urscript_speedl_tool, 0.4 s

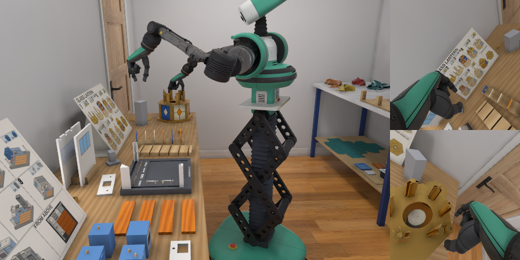R -128 368 1999, -1 100 0, -99 -1 16, 43, tips 15 8 124, 15 88 125, 6 44 75, -10 40 66, -21 39 60. L -239 180 1341, 2 100 -1, 95 -2 -32, 15, tips 15 -26 124, 15 -68 125, 7 -43 74, -10 -40 66, -21 -39 60. Base. Camera 513, -1 30 96, 100 2 0

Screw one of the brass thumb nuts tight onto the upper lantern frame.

speedl(in_tool([-0.002, 0.001, 0.010, 0.00, 0.00, 0.00]), a=5) # right
rq_move(204) # right
set_thumb([0.000, 0.022, 0.000]) # right
set_index([0.000, -0.030, 0.000]) # right
set_middle([0.000, 0.000, -0.003]) # right
set_ring([0.000, 0.000, 0.000]) # right
set_little([0.000, 0.000, 0.000]) # right
speedl(in_tool([0.000, 0.000, 0.000, 0.00, 0.00, 0.00]), a=5) # left
rq_move(215) # left
set_thumb([0.000, 0.000, 0.000]) # left
set_index([0.000, 0.000, 0.000]) # left
set_middle([0.000, 0.000, 0.000]) # left
set_ring([0.000, 0.000, 0.000]) # left
set_little([0.000, 0.000, 0.000]) # left
set_base([0.000, 0.000, 0.000])
